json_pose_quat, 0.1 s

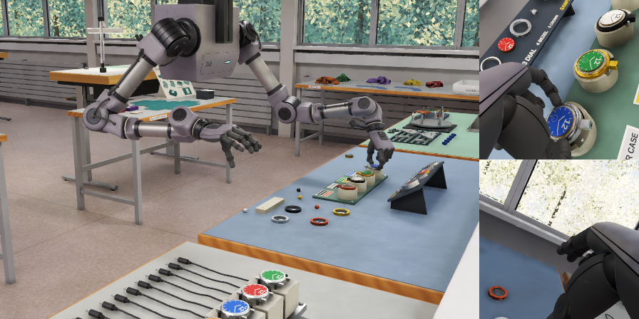R 363 -300 190, 61 13 -78, 79 -16 59, 96, tips 15 -12 123, 26 105 124, 5 106 125, -16 106 122, -40 102 103. L 577 313 44, -8 -2 -100, -77 63 5, 26, tips 14 -20 108, 24 -77 112, 5 -44 65, -12 -41 57, -27 -39 53. Base. Camera 1129 -1619 563, -49 83 -24, 86 51 1
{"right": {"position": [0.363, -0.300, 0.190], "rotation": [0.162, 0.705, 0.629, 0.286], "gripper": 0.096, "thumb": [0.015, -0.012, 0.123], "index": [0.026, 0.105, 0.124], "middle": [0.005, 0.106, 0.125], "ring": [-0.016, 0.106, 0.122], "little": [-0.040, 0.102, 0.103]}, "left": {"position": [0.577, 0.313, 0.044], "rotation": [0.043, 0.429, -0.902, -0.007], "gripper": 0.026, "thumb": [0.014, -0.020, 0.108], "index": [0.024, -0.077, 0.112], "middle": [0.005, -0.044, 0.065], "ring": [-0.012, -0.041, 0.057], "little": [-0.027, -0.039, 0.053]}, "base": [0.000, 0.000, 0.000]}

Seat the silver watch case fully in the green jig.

{"left": {"position": [0.579, 0.313, 0.049], "rotation": [0.033, 0.402, -0.915, -0.006], "gripper": 0.011, "thumb": [0.017, -0.035, 0.104], "index": [0.023, -0.062, 0.107], "middle": [0.005, -0.045, 0.063], "ring": [-0.011, -0.041, 0.057], "little": [-0.027, -0.039, 0.051]}}
